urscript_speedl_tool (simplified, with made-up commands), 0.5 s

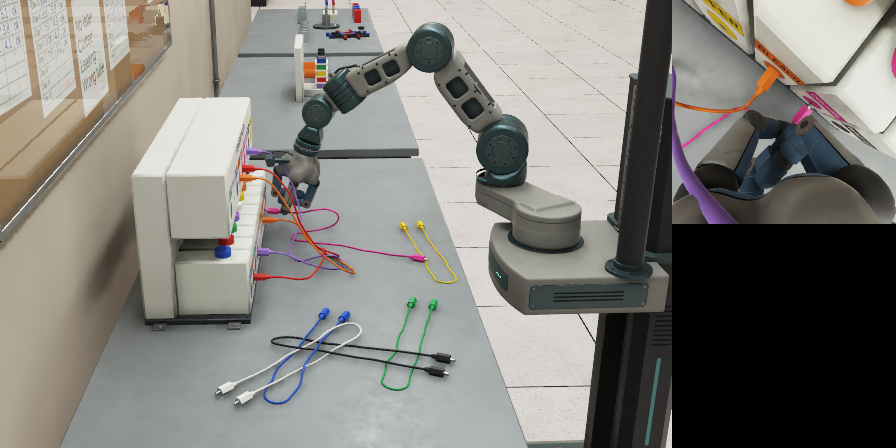R -128 740 1947, -33 94 2, 7 0 100, 0, tips 0 5 148, -23 0 94, 0 20 156, 16 0 121. Base. Camera 789, 0 37 93, 100 1 0

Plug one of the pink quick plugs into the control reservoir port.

speedl(in_tool([0.024, -0.003, -0.003, 0.00, 0.11, -0.01]), a=5)
rq_move(255)
set_thumb([0.000, 0.006, 0.001])
set_index([0.000, 0.000, 0.000])
set_middle([0.000, 0.000, 0.000])
set_ring([0.000, 0.000, 0.000])
set_base([0.000, 0.000, -0.002])
